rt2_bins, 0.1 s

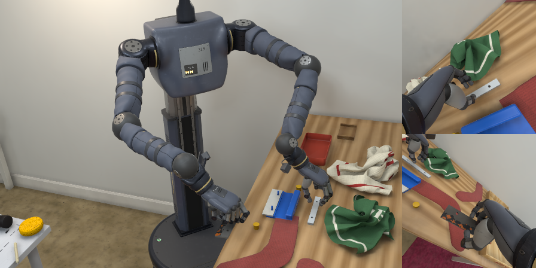R 720 -159 143, 5 5 -100, 69 72 8, 21, tips 16 22 107, 17 70 108, 6 45 63, -10 43 56, -22 42 51. L 641 193 49, 0 0 -100, -69 -72 0, 23, tips 15 -29 124, 23 -67 125, 6 -67 125, -10 -40 65, -21 -39 59. Camera 1695 -594 1025, -82 31 -48, 39 92 -7

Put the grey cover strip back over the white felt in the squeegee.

0 128 128 128 128 128 128 241 128 128 128 128 128 128 128 128 128 128 128 128 128 128 128 128 128 128 128 128 128 183 128 128 128 128 128 128 128 128 128 128 128 128 128 129 129
